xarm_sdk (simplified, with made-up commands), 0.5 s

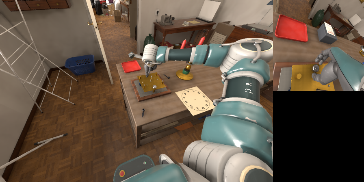R 580 -279 935, -1 0 -100, 82 -58 -1, 33, tips 15 22 125, 24 71 126, 6 71 125, -10 41 66, -21 39 59. Base. Head -20 50. Camera 125 -31 1353, 60 -22 -77, -34 -94 0
arm.set_servo_cartesian([580.0, -279.0, 934.9, -179.5, 0.0, 54.7])
arm.set_gripper_position(293)
arm.move_thumb(14.6, 22.5, 124.7)
arm.move_index(24.0, 70.6, 125.8)
arm.move_middle(6.2, 70.6, 125.3)
arm.move_ring(-9.5, 40.5, 66.3)
arm.move_little(-21.0, 38.9, 59.4)
base.move(0.0, 0.0, 0.0)
head.move(-19.9, 50.1)

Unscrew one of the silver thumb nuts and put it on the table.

arm.set_servo_cartesian([581.0, -279.9, 933.3, -179.9, 0.5, -6.0])
arm.set_gripper_position(297)
arm.move_thumb(14.7, 21.8, 124.6)
arm.move_index(24.0, 70.7, 125.8)
arm.move_middle(6.2, 70.2, 125.2)
arm.move_ring(-9.6, 40.5, 65.6)
arm.move_little(-20.9, 39.5, 58.6)
base.move(-0.1, 0.0, 0.0)
